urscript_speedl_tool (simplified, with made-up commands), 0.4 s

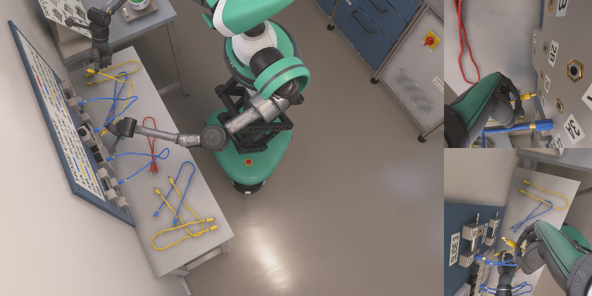R -517 1138 762, -8 50 -86, -27 82 50, 0, tips 16 39 107, 19 55 109, 7 46 63, -11 43 55, -22 42 51. L -511 1299 606, -83 27 48, -28 -96 6, 0, tips 18 -37 106, 19 -53 108, 7 -46 62, -10 -44 55, -22 -42 50. Base. Camera 2209, -2 93 36, 100 2 0

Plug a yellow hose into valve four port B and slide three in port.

right: speedl(in_tool([0.000, 0.000, 0.000, 0.00, 0.00, 0.00]), a=5)
right: rq_move(255)
right: set_thumb([0.000, 0.000, 0.000])
right: set_index([0.000, 0.000, 0.000])
right: set_middle([0.000, 0.000, 0.000])
right: set_ring([0.000, 0.000, 0.000])
right: set_little([0.000, 0.000, 0.000])
left: speedl(in_tool([0.000, -0.001, 0.000, 0.00, 0.00, 0.00]), a=5)
left: rq_move(255)
left: set_thumb([0.001, -0.017, -0.013])
left: set_index([0.003, 0.015, -0.013])
left: set_middle([0.000, 0.000, 0.003])
left: set_ring([0.000, 0.000, 0.000])
left: set_little([0.002, 0.002, 0.003])
set_base([0.000, 0.000, 0.000])
